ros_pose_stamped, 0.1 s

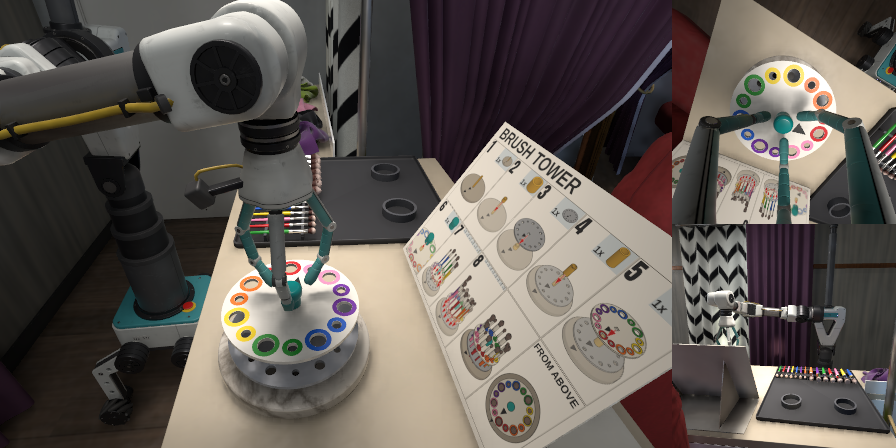R 467 -607 125, 2 3 -100, 7 100 3, 45, tips 0 -29 199, 25 15 199, -25 14 199. Base. Camera 489 -973 466, 9 83 -56, 99 -11 0
pose: {position: {x: 0.4672, y: -0.6075, z: 0.1250}, orientation: {x: 0.034, y: 0.999, z: 0.014, w: 0.008}}
gripper: {position: 0.0451}
thumb: {thumb_x: 0.0000, thumb_y: -0.0295, thumb_z: 0.1991}
index: {index_x: 0.0247, index_y: 0.0146, index_z: 0.1991}
middle: {middle_x: -0.0248, middle_y: 0.0142, middle_z: 0.1989}
base: {forward: 0.0000, left: 0.0000, turn_left: 0.000}

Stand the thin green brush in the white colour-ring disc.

pose: {position: {x: 0.4672, y: -0.6075, z: 0.1318}, orientation: {x: 0.034, y: 0.999, z: 0.014, w: 0.008}}
gripper: {position: 0.0455}
thumb: {thumb_x: 0.0000, thumb_y: -0.0296, thumb_z: 0.1991}
index: {index_x: 0.0252, index_y: 0.0143, index_z: 0.1990}
middle: {middle_x: -0.0249, middle_y: 0.0142, middle_z: 0.1989}
